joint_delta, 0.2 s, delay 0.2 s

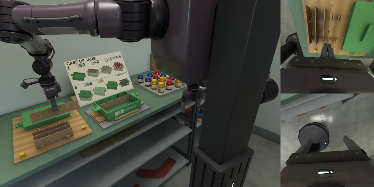R joints -32 -3 6 117 -5 -85 -2, 285 -244 804, 0 0 -100, 0 -100 0, 110. L joints 97 69 -119 84 -67 4 21, 462 465 938, 0 0 -100, 99 10 0, 2. Torso joints 827. Base. Camera -378 443 1349, 80 -42 -43, -48 -88 -4

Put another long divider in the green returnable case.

R500501499500500500501500 L478478541641482439668498 B500500500
